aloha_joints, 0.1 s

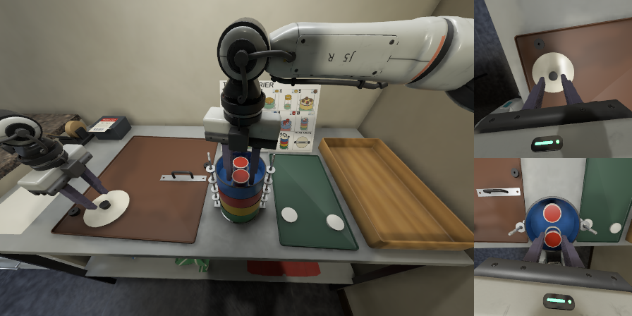R joints 109 16 -93 99 -72 89 -86, 392 -10 198, 0 0 -100, -19 -98 0, 43. L joints 110 78 -118 103 -87 81 -69, 409 434 68, 0 -1 -100, 100 -5 0, 42. Torso joints 381. Base. Head 0 45. Camera 151 0 502, 71 0 -71, 0 -100 0
[1.916, 1.355, -2.060, 1.803, -1.526, 1.407, -1.199, 0.33, 1.899, 0.274, -1.616, 1.736, -1.252, 1.562, -1.494, 0.33, 0.381, 0.000, 0.000, 0.000, -0.001, 0.786]

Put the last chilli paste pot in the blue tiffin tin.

[1.917, 1.355, -2.060, 1.803, -1.527, 1.407, -1.199, 0.33, 1.875, 0.276, -1.633, 1.752, -1.280, 1.538, -1.486, 0.31, 0.381, 0.000, 0.000, 0.000, -0.001, 0.785]
